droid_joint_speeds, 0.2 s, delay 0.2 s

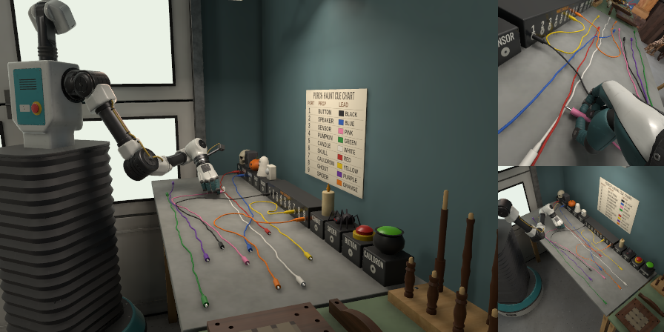R joints 2 31 93 -3 -113 140, 309 -527 4, 15 -19 -97, -78 -62 0, 0, tips 17 35 105, 19 56 108, 7 44 68, -9 40 61, -20 39 55. Torso joints 327. Base. Camera -1053 -1220 419, 91 37 -19, 37 -93 -2

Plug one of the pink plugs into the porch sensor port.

[-0.03, 0.06, 0.07, 0.07, -0.01, 0.06, 1.00, 0.000, 0.000, 0.000, 0.000, 0.000, 0.000, 0.000, 0.000, -0.014, -0.005, 0.004, -0.007, -0.002, 0.005, -0.006, 0.000, 0.000, 0.000, 0.00]
